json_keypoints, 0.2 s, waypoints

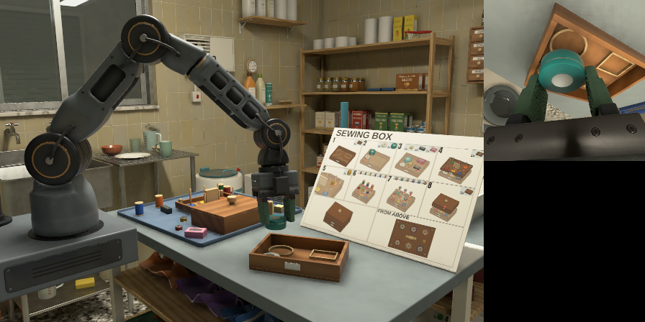R 427 -302 92, -8 -16 -98, 92 -40 0, 49. Base. Camera -229 -947 381, 64 75 -17, 76 -65 -2
{"arm": {"points": [436.4, -282.6, 209.8, 395.8, -287.8, 91.8, 458.8, -315.5, 91.5]}, "base": [0.0, 0.0, 0.000]}

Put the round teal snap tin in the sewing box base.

{"arm": {"points": [438.9, -296.2, 189.1, 400.1, -302.8, 71.1, 460.3, -329.2, 71.0]}, "base": [0.2, 0.0, 0.000]}
